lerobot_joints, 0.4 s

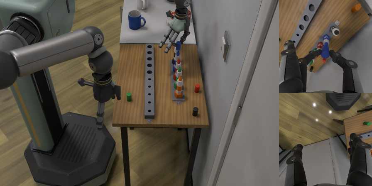R joints 139 57 -128 128 -79 23 64, 418 -301 261, 0 0 -100, 0 100 0, 126, tips 0 -75 145, 23 74 147, 0 74 147, -23 74 147. L joints 113 34 -121 88 -74 20 9, 591 245 191, -1 0 -100, 68 73 -1, 17, tips 0 18 144, 23 -89 140, 0 -17 146, -23 -87 141. Torso joints 692. Base. Camera 734 -1008 1156, -18 66 -73, 97 25 -1
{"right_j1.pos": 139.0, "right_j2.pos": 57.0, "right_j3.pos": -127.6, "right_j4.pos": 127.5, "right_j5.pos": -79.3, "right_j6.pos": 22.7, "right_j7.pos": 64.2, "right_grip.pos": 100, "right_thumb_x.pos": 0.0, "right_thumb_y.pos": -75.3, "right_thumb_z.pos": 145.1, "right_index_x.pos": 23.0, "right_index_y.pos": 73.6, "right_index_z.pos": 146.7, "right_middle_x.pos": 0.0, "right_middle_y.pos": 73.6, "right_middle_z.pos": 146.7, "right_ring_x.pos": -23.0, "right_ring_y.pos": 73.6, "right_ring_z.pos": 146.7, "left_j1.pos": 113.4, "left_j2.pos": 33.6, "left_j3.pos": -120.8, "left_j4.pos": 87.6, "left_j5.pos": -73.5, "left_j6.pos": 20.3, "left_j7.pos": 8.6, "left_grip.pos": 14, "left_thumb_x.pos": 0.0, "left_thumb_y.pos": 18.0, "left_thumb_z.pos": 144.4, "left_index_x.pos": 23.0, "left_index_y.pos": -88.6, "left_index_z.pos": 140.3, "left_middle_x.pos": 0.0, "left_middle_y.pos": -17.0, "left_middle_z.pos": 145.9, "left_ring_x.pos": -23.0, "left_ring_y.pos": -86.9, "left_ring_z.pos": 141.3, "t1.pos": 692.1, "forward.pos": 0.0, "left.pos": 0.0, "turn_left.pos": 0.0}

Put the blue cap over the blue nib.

{"right_j1.pos": 139.0, "right_j2.pos": 57.0, "right_j3.pos": -127.7, "right_j4.pos": 127.5, "right_j5.pos": -79.3, "right_j6.pos": 22.7, "right_j7.pos": 64.2, "right_grip.pos": 100, "right_thumb_x.pos": 0.0, "right_thumb_y.pos": -75.3, "right_thumb_z.pos": 145.1, "right_index_x.pos": 23.0, "right_index_y.pos": 73.6, "right_index_z.pos": 146.8, "right_middle_x.pos": 0.0, "right_middle_y.pos": 73.6, "right_middle_z.pos": 146.8, "right_ring_x.pos": -23.0, "right_ring_y.pos": 73.6, "right_ring_z.pos": 146.8, "left_j1.pos": 113.2, "left_j2.pos": 33.3, "left_j3.pos": -120.6, "left_j4.pos": 86.9, "left_j5.pos": -73.5, "left_j6.pos": 20.0, "left_j7.pos": 9.2, "left_grip.pos": 3, "left_thumb_x.pos": 0.0, "left_thumb_y.pos": 13.1, "left_thumb_z.pos": 142.4, "left_index_x.pos": 23.0, "left_index_y.pos": -88.9, "left_index_z.pos": 140.2, "left_middle_x.pos": 0.0, "left_middle_y.pos": -8.0, "left_middle_z.pos": 142.9, "left_ring_x.pos": -23.0, "left_ring_y.pos": -80.6, "left_ring_z.pos": 143.6, "t1.pos": 692.1, "forward.pos": 0.0, "left.pos": 0.0, "turn_left.pos": 0.0}
